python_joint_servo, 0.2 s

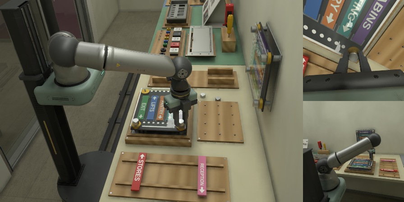R joints 68 68 72 92 -68 73 -108, 548 -254 76, 0 0 -100, 82 57 0, 24. Torso joints 538. Base. Camera 608 -1093 786, -15 79 -59, 99 14 -7
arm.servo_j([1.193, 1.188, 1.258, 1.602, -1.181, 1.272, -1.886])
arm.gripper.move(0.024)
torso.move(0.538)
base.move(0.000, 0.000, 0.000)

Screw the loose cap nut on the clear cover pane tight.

arm.servo_j([1.176, 1.143, 1.204, 1.600, -1.127, 1.229, -1.441])
arm.gripper.move(0.000)
